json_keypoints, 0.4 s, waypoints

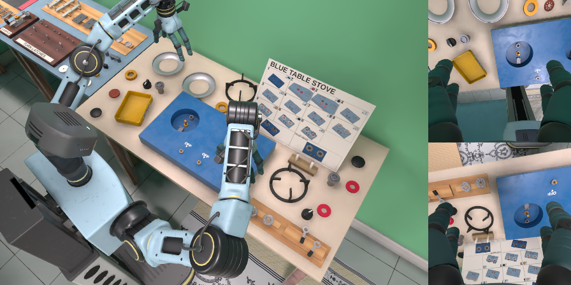R 399 -256 295, 0 0 -100, 0 100 0, 112, tips 19 -66 131, 19 66 131, -19 66 131, -19 -66 131. L 554 191 354, 0 0 -100, 0 -100 0, 112, tips 19 66 131, 19 -66 131, -19 -66 131, -19 66 131. Base. Camera 46 -536 1120, 36 39 -85, 70 -72 -3
{"right": {"points": [399.1, -256.2, 414.8, 399.1, -322.2, 294.9, 398.9, -190.5, 294.7], "thumb": [18.6, -65.8, 131.2], "index": [18.6, 65.7, 131.2], "middle": [-18.6, 65.7, 131.2], "ring": [-18.6, -65.7, 131.2]}, "left": {"points": [554.0, 191.8, 473.9, 554.2, 125.6, 354.1, 554.2, 257.3, 353.7], "thumb": [18.6, 66.1, 131.0], "index": [18.6, -66.1, 131.0], "middle": [-18.6, -66.1, 131.0], "ring": [-18.6, 66.1, 131.0]}, "base": [0.0, 0.0, 0.000]}

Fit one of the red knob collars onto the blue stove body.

{"right": {"points": [396.2, -259.2, 415.5, 396.3, -325.2, 295.5, 396.2, -193.5, 295.4]}, "left": {"points": [551.3, 188.6, 476.2, 551.6, 122.6, 356.3, 551.6, 254.3, 356.1]}, "base": [81.4, -66.4, 0.081]}
